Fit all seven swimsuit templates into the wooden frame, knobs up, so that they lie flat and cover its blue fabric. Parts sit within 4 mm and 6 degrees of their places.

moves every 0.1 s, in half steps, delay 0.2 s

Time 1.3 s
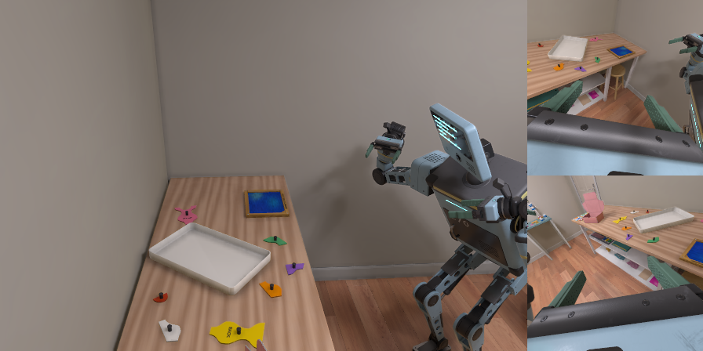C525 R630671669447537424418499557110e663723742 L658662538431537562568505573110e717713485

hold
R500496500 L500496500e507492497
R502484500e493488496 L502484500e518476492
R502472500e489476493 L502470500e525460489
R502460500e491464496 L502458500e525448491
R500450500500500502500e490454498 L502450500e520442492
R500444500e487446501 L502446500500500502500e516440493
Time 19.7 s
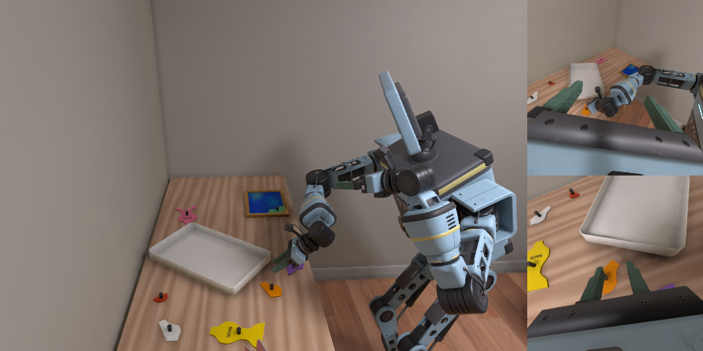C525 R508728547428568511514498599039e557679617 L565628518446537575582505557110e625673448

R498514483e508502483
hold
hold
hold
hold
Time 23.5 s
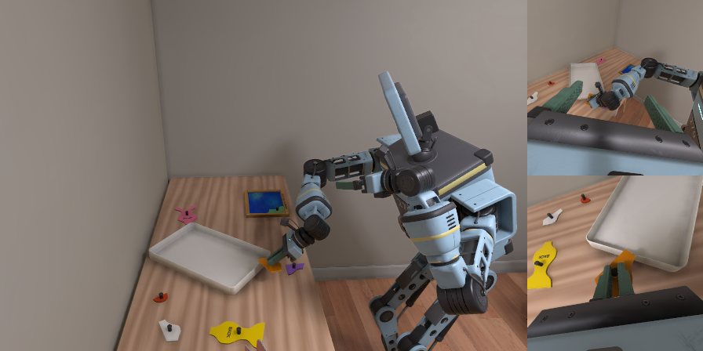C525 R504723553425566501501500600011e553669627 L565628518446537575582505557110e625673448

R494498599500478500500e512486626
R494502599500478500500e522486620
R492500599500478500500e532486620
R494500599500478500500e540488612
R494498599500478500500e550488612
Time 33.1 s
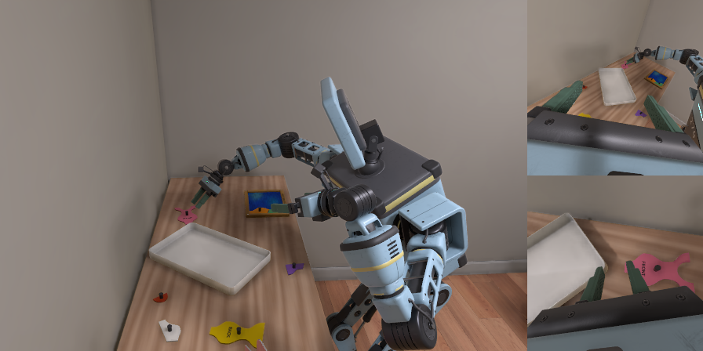C525 R425721653436570468453498588039e532661684 L518628486440537571577505563110e582673421

R479512528500540498500
R481514529500538498500
R481516529500538498500
R483516531500540498500e475496482
R482516527500540498500e472496477
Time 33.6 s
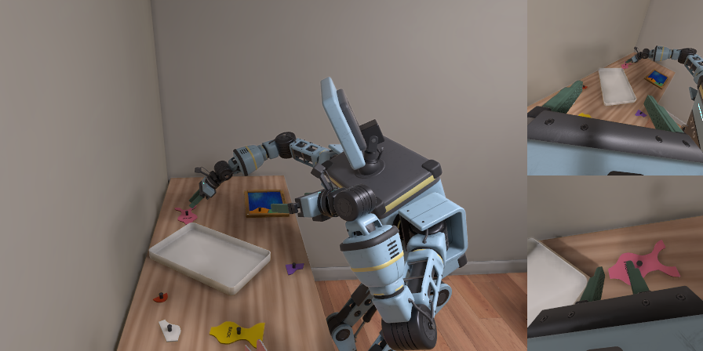C525 R419724661430571492488499599039e528661681 L518628486440537571577505563110e582673421

R484516527500538498500e467498474
R486520527500538498500e467502472
R486520526500538498500
R489518520498534500500
R493514515500526500500
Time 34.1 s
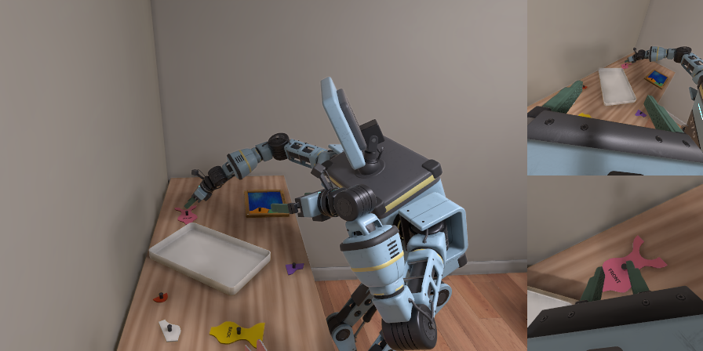C525 R414729668433572518524498597039e520660675 L518628486440537571577505563110e583673421

R493510511500518498500
R497506505
R500500502500502500500
hold
hold
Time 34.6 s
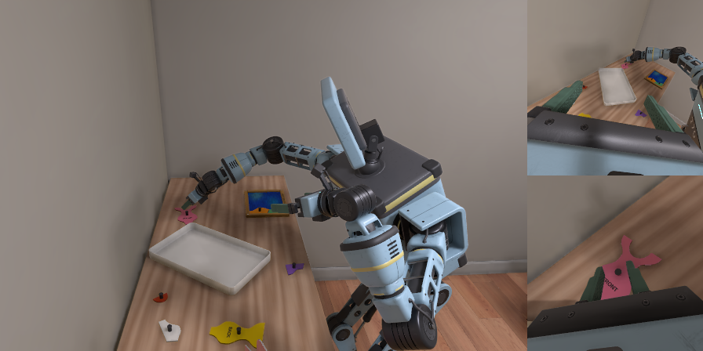C525 R412732672439573531544499590039e514662669 L518628486440537571577505563110e583673421

hold
R495514503
R493528505
R495538505498498500500
R495538505
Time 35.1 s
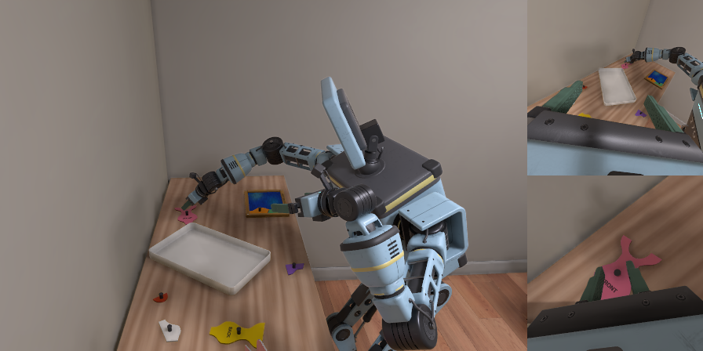C525 R412734673439573531544498590039e514663669 L518628486440537571577505563110e583673421

R497532503
R498522500
R500510500500500502500
hold
hold
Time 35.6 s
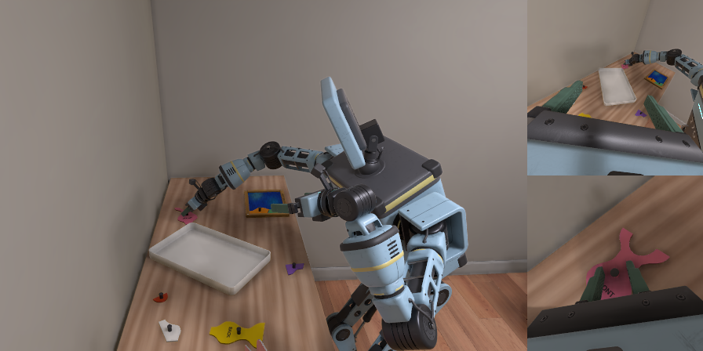C525 R411742674439573530543499590039e512667666 L518628486440537571577505563110e583673421

R500500500500500500461
hold
hold
hold
hold
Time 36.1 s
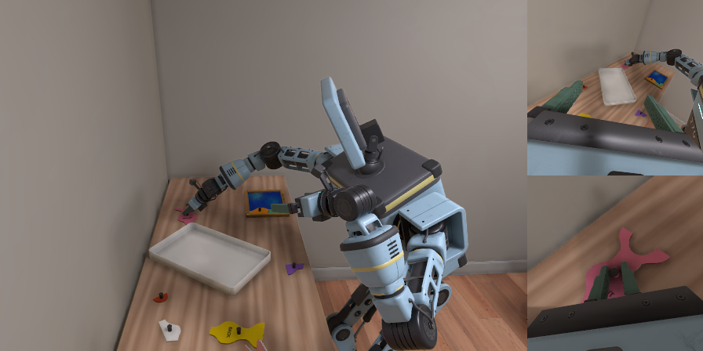C525 R411742674438573530543500590015e512667666 L518628486440537571577505563110e583673421

hold
hold
R500488500
R500476500
R500464500
R500456500
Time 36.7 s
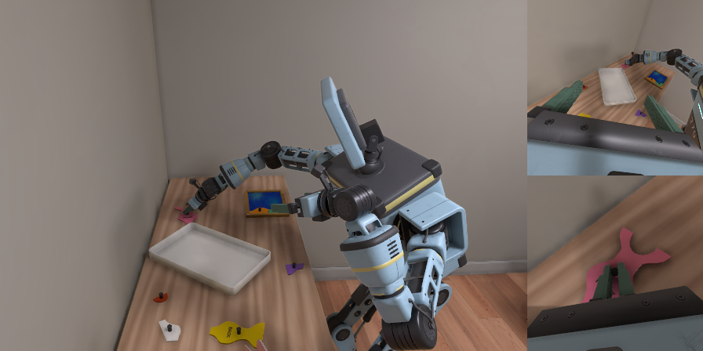C525 R411740674438573530543500590012e512667666 L518628486440537571577505563110e583673421

R500462500
R500474500
hold
R500496500
hold
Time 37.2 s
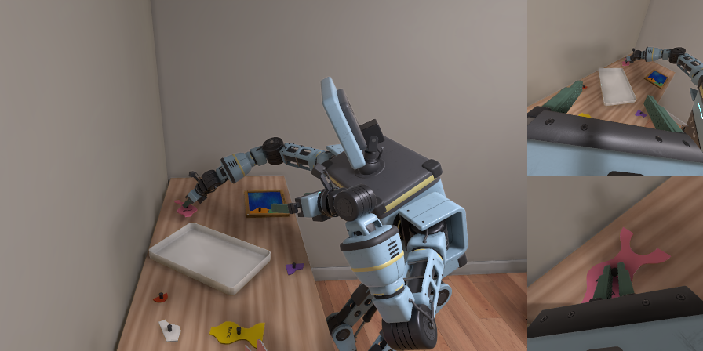C525 R411732674438573530543500590012e514663669 L518628486440537571577505563110e583673421

hold
R513496505500494500500e515492516
R531490509500486500500e531484534
R551486512500478500500e555490554
R567486513500470500500
R576490517500466500500
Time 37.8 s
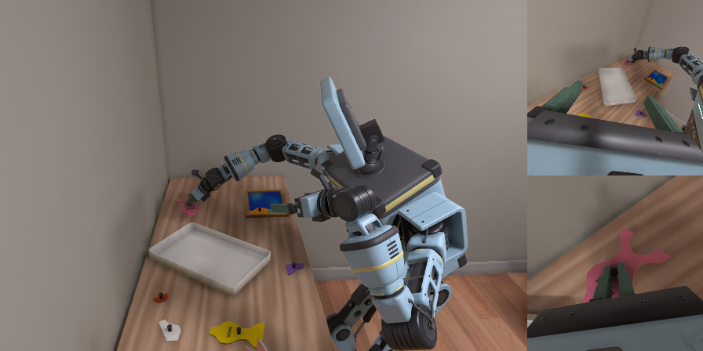C525 R415730675436573525537500593012e518661673 L518628486440537571577505563110e583673421

R580492516498466500500
R582496517498464500500
R584498517500464500500
R586500518500464500500
R584500517500464500500e593520523
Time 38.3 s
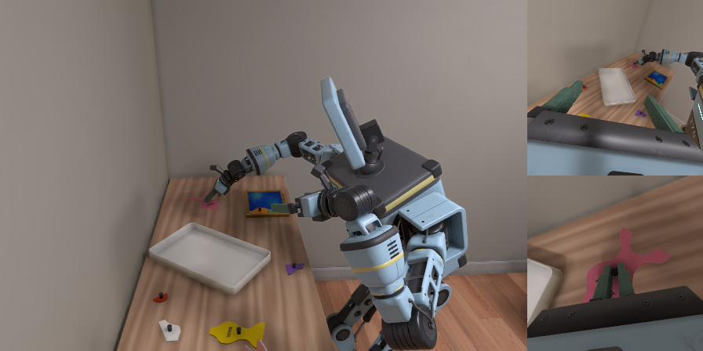C525 R437728679432573504506500600012e542663690 L518628486440537571577505563110e583673421

R584500517500464500500e590518518
R584500517498464500500e586520511
R586498520500464500500
R586498518500464500500
R586500518500464500500e571528496
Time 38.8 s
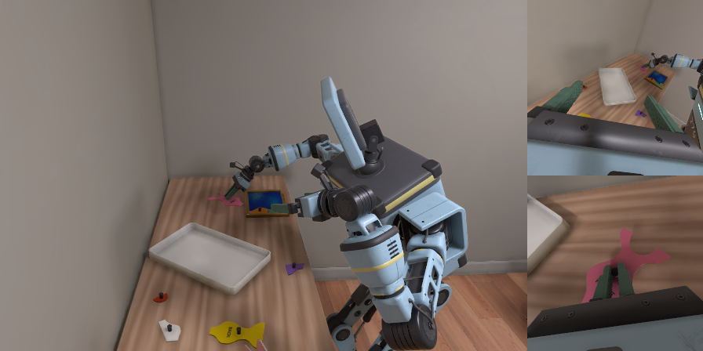C525 R461729684435573481473500596012e568667696 L518628486440537571577505563110e583673421

R586500520500464500500e563532492
R588500520500462500500e556528490
R590500520500462500500e550524489
R588500520502464498500e543516489
R587504522502464498500e537510490
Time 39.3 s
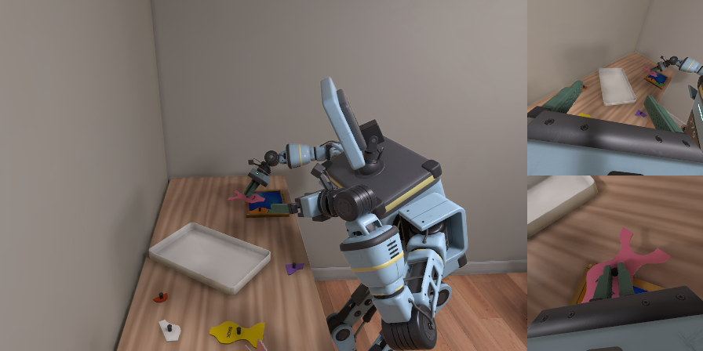C525 R485729689445573460442500581012e587675695 L518628486440537571577505563110e582673421

R574518519500466498500e525510491
R557534513500472498500
R531536507500482498500
R511528505
R503518503
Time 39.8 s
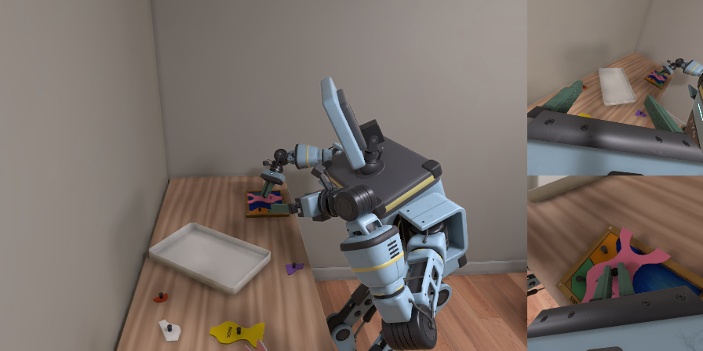C525 R505734693459574446421500561012e596679693 L518628486440537571577505563110e582673421

R502510502502500500500
R500504500
hold
hold
hold
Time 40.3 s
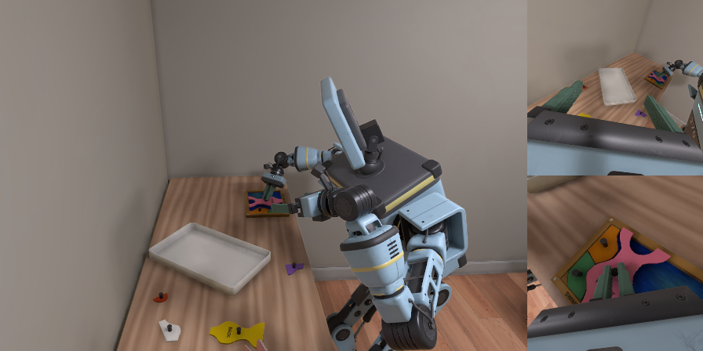C525 R506737693460574446420500559012e595680693 L518628486440537571577505563110e582673421

hold
R503506497499500494500
R504512491498500489500
R504514493
R502514498
R498508502
R494502501
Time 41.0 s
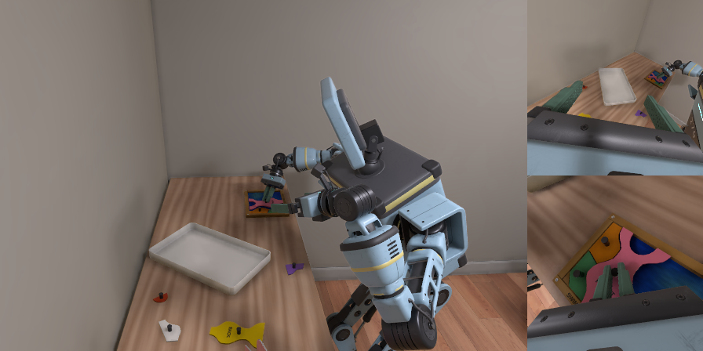C525 R506739692464575445420504559012e594679693 L518628486440537571577505563110e582673421

R496502499502500502500
R500504498501500506500
R500504498499500506500
R502504498499500504500
R503504497
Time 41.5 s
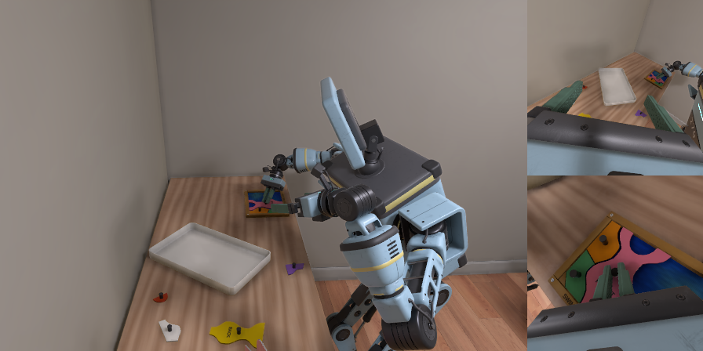C525 R506741692462575446420502559012e594680693 L518628486440537571577505563110e582673421

R502502492500500502500
hold
R500502498500500500518e503510497
Re500508498
hold
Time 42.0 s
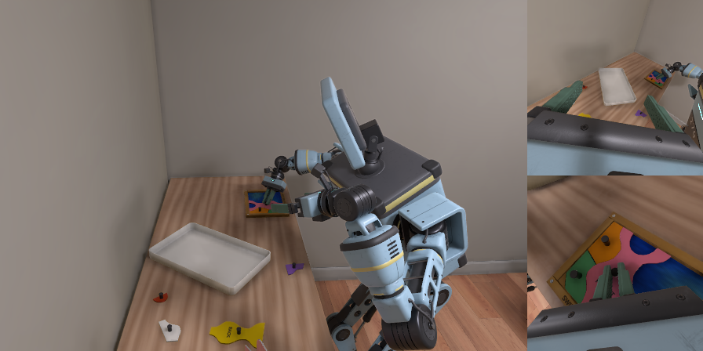C525 R506742691460573445420501559012e596681692 L518628486440537571577505563110e582673421

hold
hold
hold
R500480500500500500510
R500458500
R498434491500502500500
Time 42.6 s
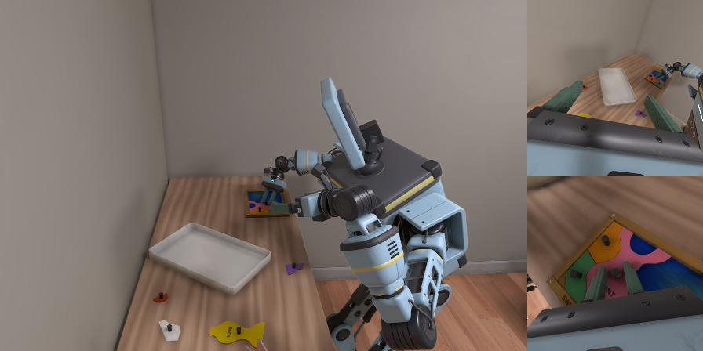C525 R506741691460574445420501559031e596682692 L518628486440537571577505563110e582673421

R488420479
R474436453498504502500e502486502
R457462427498504502500e489496504
R450482415498504502500e478492507
R449496410498504502500e469490509
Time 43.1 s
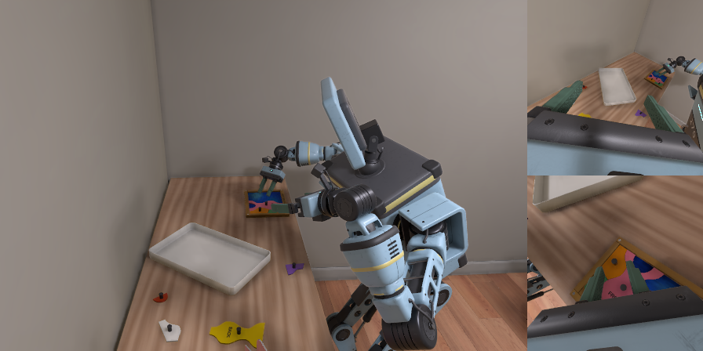C525 R502724683458573446421501562040e598676693 L518628486440537571577505563110e582673421

R447500408500504502500e461494510
R449500410500504502500e453492510
R449500410498504502500e446486510
R449500410498504502500e434480510
R449500410500504502500e429482506
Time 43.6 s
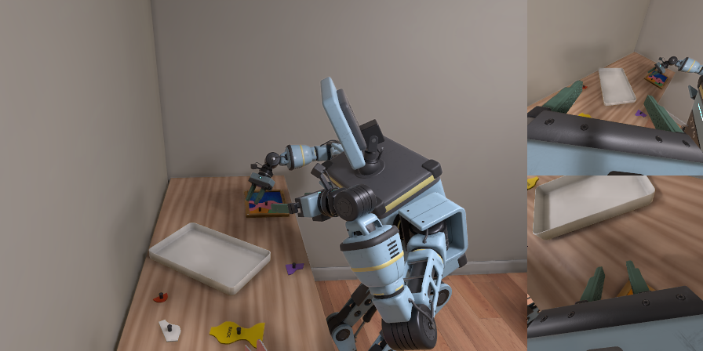C525 R487723659455572447424500564040e588673695 L518628486440537571577505563110e582673421

R449500410500504502500e421480503
R446498412498506502500e415480497
R449502410
R449500410500504502500
R450502413500506500500
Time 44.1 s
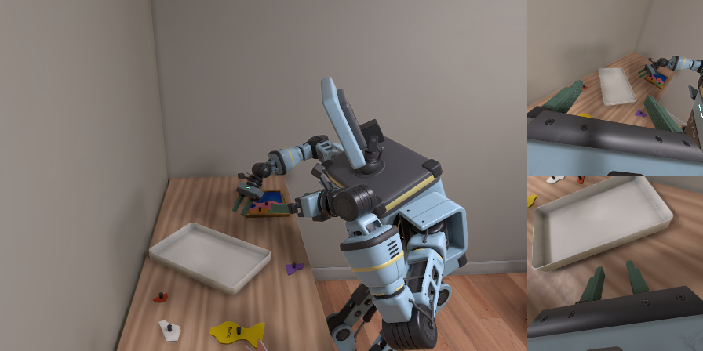C525 R472723634452571448426500567040e568668696 L518628486440537571577505563110e583673421

R448500412498506502500
R446500412
R446500412500504502500
R449500410500506502500
R449498410498506502500
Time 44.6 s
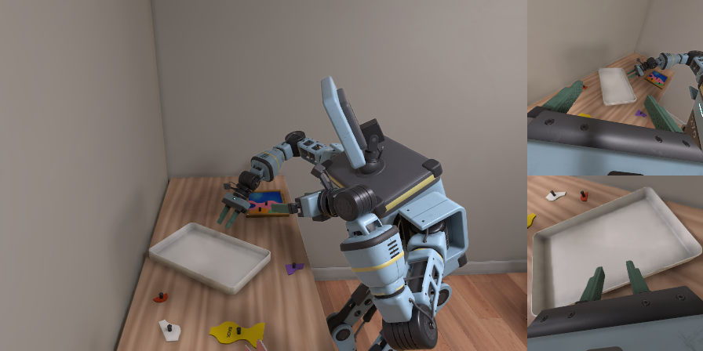C525 R458723609450570449428499570040e540662689 L518628486440537571577505563110e583673421

R448498412498506500500
R448500412500506500500e423494431
R449500410500504502500e429496426
R446498412499504504500e434500421
R446500412500506502500
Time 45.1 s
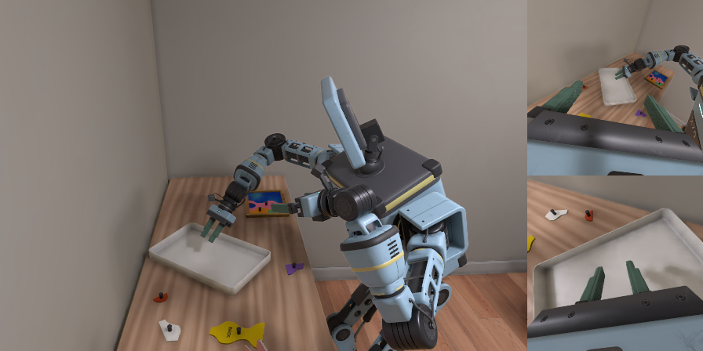C525 R443723584447569451432499573040e516659671 L518628486440537571577505563110e583673421

R446500412
R447498410498504502500
R449500410498504502500e459508409
R448502412500504502500e465504402
R448506412500504502500e472512399
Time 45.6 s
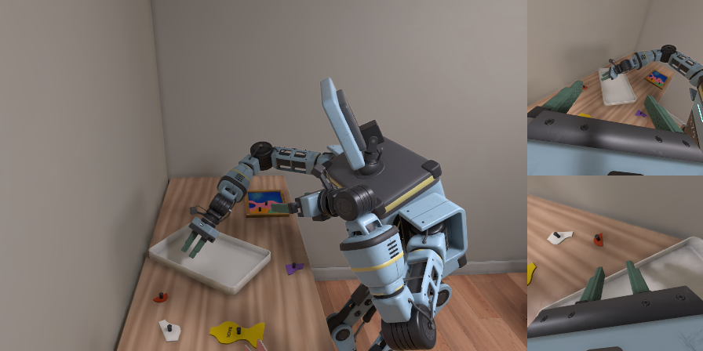C525 R428723559444567452435499576040e500660647 L518628486440537571577505563110e582673421

R448516412500506502500e479522395
R452532421500506502500e487528395
R458536431
R468536450500502502500
R480526471500502502500
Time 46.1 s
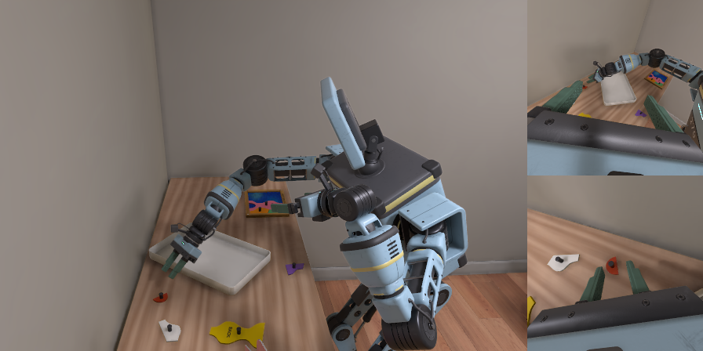C525 R415727535441566454438499578040e494665618 L518628486440537571577505563110e582673421

R490512490
R496504499
R498500502
hold
hold
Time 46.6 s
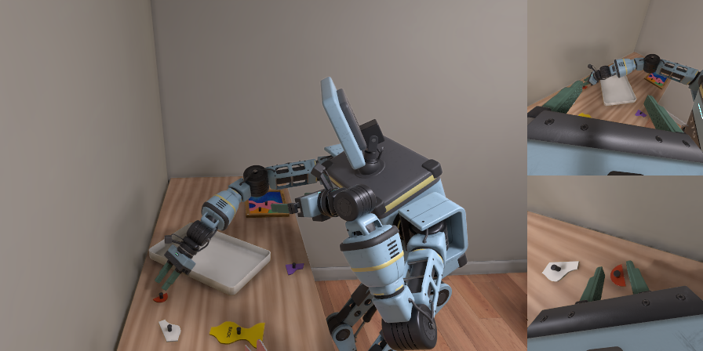C525 R411732530440566455439498579040e494670606 L518628486440537571577505563110e583673421

hold
R497514497
R491528494
R492538492
R494540492498498500500
R497536495
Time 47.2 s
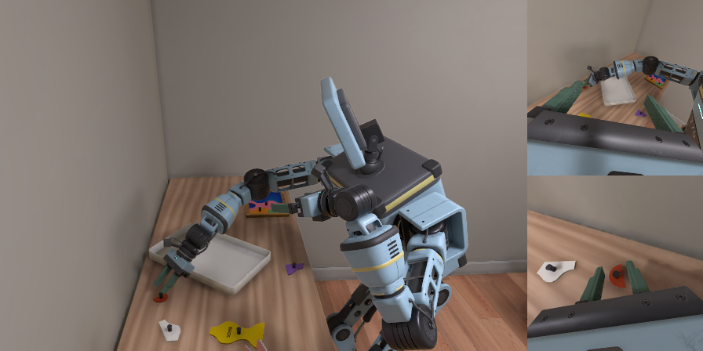C525 R410736529440566455439498579040e495673604 L518628486440537571577505563110e583673421

R498524500
R500510500
R500504500
hold
R500500500500500500460
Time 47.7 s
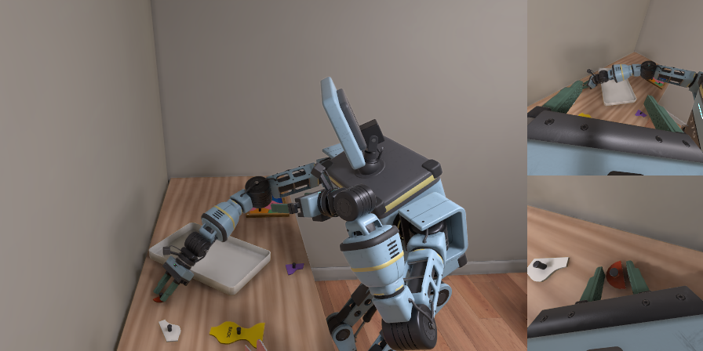C525 R409742528441566454438499578040e497679599 L518628486440537571577505563110e583673421

hold
hold
hold
hold
hold
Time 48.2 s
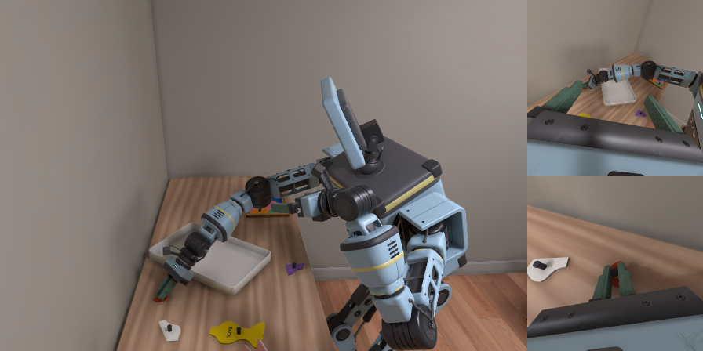C525 R409743528441566454438499578012e497679599 L518628486440537571577505563110e583673421

R500498500
R500488500
R500476500
R500464500
R500458500
R500466500
R500476500
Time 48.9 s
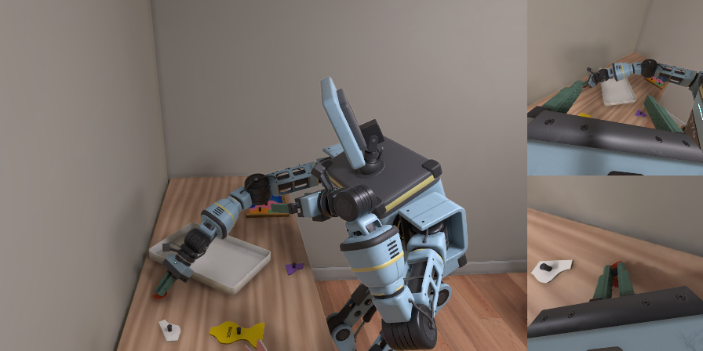C525 R409738528440566454438499578011e496676601 L518628486440537571577505563110e583673421

R500488500
hold
hold
R507488514500496500500
R516474530500494500500
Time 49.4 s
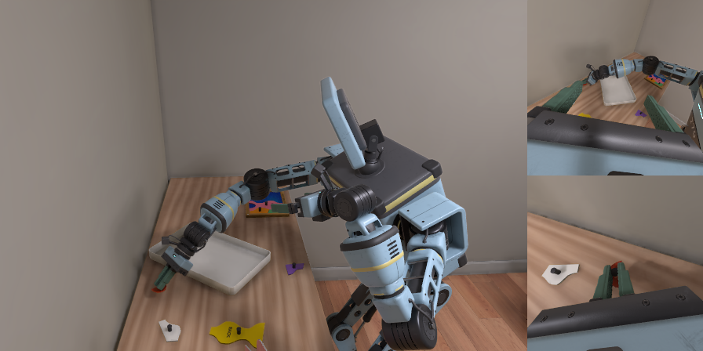C525 R409732528441566454438499578011e495672603 L518628486440537571577505563110e583673421

R525460551500490500500e492458580
R534458567500486500500
R541468583500484500500
R545484590500484498500
R547496593500484498500
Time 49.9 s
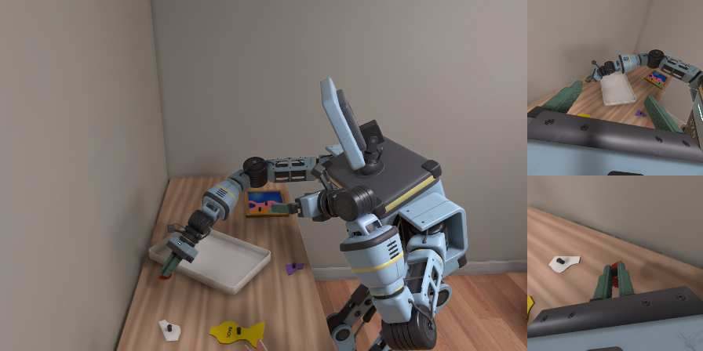C525 R414724538444565450433499574011e494665620 L518628486440537571577505563110e582673421

R547498593500482500500
R549500593500482500500e538494595
R548500595500484498500
R546502595500484498500
R546502595500482500500
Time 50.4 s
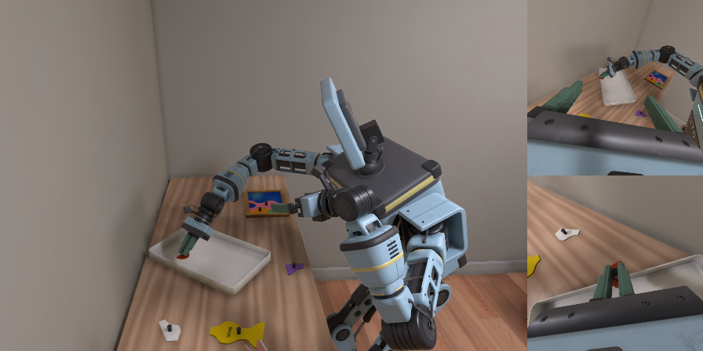C525 R427722564452566442422499563011e501661649 L518628486440537571577505563110e582673421

R548500595500482500500
R548500595498484500500
R547500593498484500500
R544500594500484500500
R545500592500482500500
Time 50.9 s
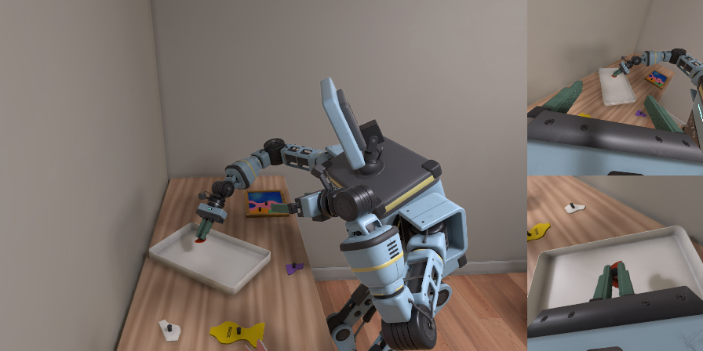C525 R440723590462566436414499550011e517665672 L518628486440537571577505563110e582673421

R546500595500482500500
R546500595500484500500
R547500593500484500500
R546502595500484500500
R544502594502484500500
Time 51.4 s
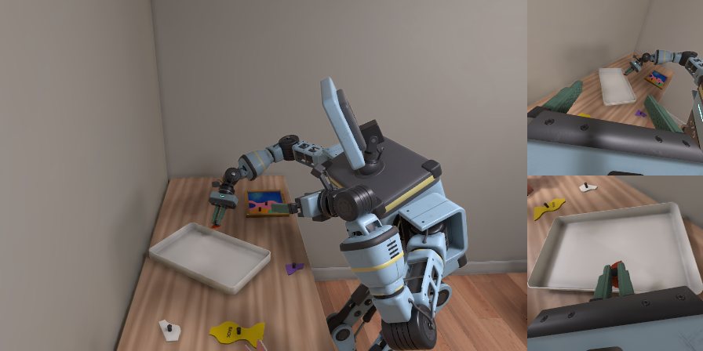C525 R453722616472566431407500537011e534665685 L518628486440537571577505563110e582673421

R544500594502484500500
R546502595500484498500
R546502595500484498500
R546502597500482500500
R544502594500482500500
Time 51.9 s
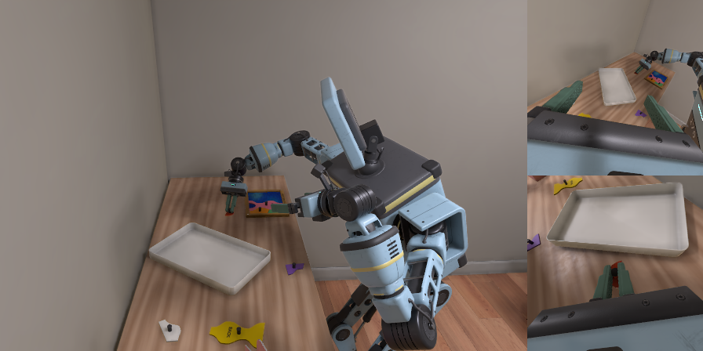C525 R466722643483567428403500522011e546662691 L518628486440537571577505563110e582673421

R544500594500484500500e515504506 Le500502500
R546500595502484500500
R546502597502484500500
R546506595500484498500
R542514587500484498500
